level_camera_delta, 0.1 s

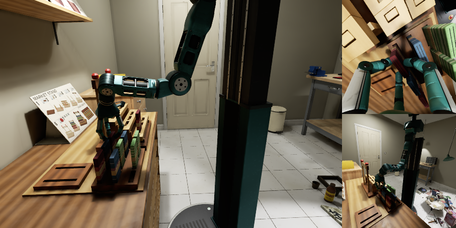R -271 348 752, -1 100 -1, 51 0 -86, 31, tips 0 -25 152, 18 10 152, -23 13 152. Base. Camera 472, -1 32 95, 100 3 0

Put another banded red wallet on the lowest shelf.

R500500500500500500481t500501500i490494497m502498500 B500500500
